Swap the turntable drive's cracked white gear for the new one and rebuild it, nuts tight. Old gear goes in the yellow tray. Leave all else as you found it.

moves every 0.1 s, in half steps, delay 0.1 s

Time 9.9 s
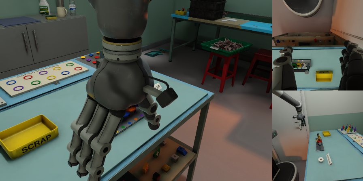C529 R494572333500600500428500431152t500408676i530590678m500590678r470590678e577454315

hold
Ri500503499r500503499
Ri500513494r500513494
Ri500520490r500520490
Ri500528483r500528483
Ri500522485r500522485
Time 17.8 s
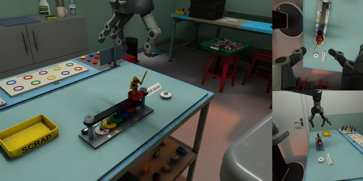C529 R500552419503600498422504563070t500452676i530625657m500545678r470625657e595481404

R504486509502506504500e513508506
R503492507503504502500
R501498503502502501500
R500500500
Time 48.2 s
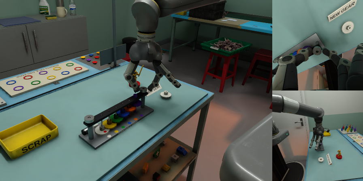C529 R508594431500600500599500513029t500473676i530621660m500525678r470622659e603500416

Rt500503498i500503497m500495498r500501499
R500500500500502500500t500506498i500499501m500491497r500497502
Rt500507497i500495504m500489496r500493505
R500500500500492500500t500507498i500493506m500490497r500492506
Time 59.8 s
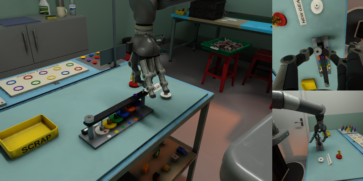C529 R506589434500600500550500414024t500475676i530604673m500522677r470603673e601497414

R474500524500590500500e472506506
R472498525500590500500e472506506
R474498524500590500500e472506506
R474500524500592500500e472508506
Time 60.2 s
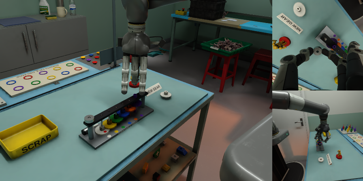C529 R500589439500600499484500401024t500475676i530604673m500522677r470603673e594498416

R474500524502592501500e472506504
R475500525502590501500e472508504
R475498525500590500500e471510505
R474500524500590500500e471510505
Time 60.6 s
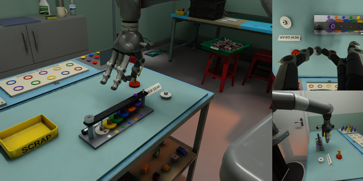C529 R494589444500600500424500435024t500475676i530604673m500522677r470603673e588500417

R474508524500590500500e471512505
R474528524500592500500e470524510
R474552524500590500500e470538514
R478578520502576501500e472550518
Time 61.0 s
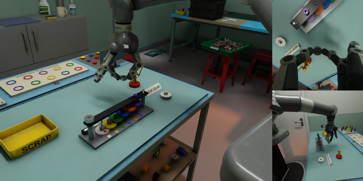C529 R488593449500600499400500499024t500475676i530604673m500522677r470603673e581503418

R483588516502560501500e479554518
R489578510502536501500e486548515
R495560504502516501500
R500536500
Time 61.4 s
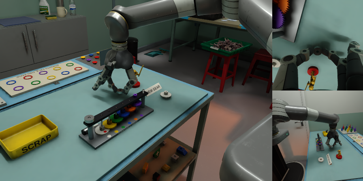C529 R485610453501600500407501537024t500475676i530604673m500522677r470603673e575514422

R501516498
hold
R500500500
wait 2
R500500500500498500500t500504499i500502499m500495499r500502499
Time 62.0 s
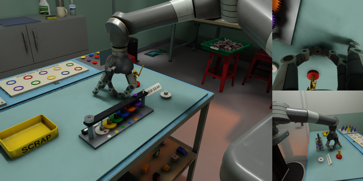C529 R485614452500600500407500538024t500475676i530604673m500522677r470603673e575517423

R500498500500496500500t500501500i500501500m500499500r500501500
R500492500500498500500t500498500m500501500
R501480498500502500500t500497500m500502500
R501454498500504500500t500496500i500499501m500503500r500499501
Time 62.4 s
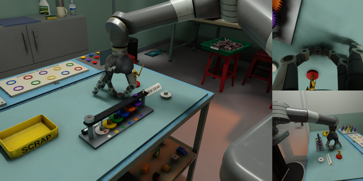C529 R485613453500600500407500536026t500474676i530604673m500524678r470603673e575517423

R499430494500506500500t500495500i500507496m500505500r500507496
R494414475500518500500i500513491r500513491e507456485
R486414454498534499500i500510493m500503500r500514490
R481436432498552499500i500509493r500513490
